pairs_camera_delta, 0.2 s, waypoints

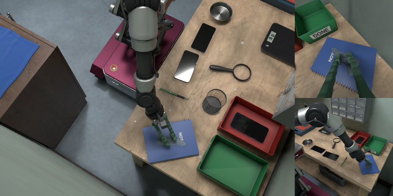R 92 171 1156, 37 71 60, -77 59 -22, 17. Camera 1180, 1 -33 -94

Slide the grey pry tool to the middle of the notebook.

position x=+4 y=+1 z=+2 rotation rx=+0.5 ry=+0.0 rz=-0.3 grip=+1
